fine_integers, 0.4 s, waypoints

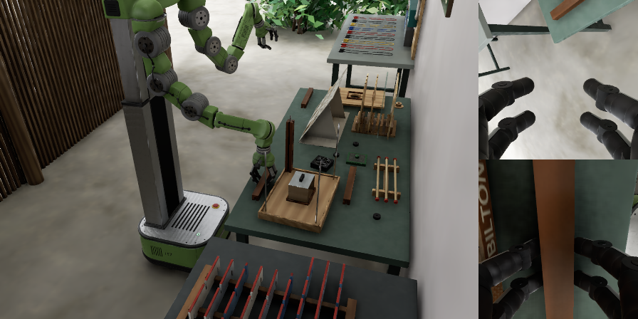R 537 -203 20, -1 0 -100, -100 1 1, 25, tips 18 -20 147, 18 20 147, -18 21 147, -18 -20 147. L 328 667 353, 27 51 -82, -39 -72 -57, 46, tips 19 31 147, 18 -31 147, -18 -31 147, -18 31 147. Base. Camera 965 -1646 1085, -29 79 -54, 94 33 -4
53729,-20284,1973,22033,-22315,-46,2463,1842,-2031,14673,1842,2031,14687,-1842,2055,14692,-1842,-2007,14704,32774,66651,35324,-24693,6152,-1907,4561,1876,3090,14696,1842,-3072,14663,-1842,-3085,14664,-1842,3093,14673,0,0,0

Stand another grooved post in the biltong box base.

53792,-20250,3462,22027,-22317,-51,524,1842,1321,12836,1842,-2442,11838,-1842,-2416,11843,-1842,2501,11780,32786,66645,35322,-24687,6148,-1915,4628,1875,3104,14700,1842,-3133,14694,-1842,-3112,14669,-1842,3118,14678,-10,15,1
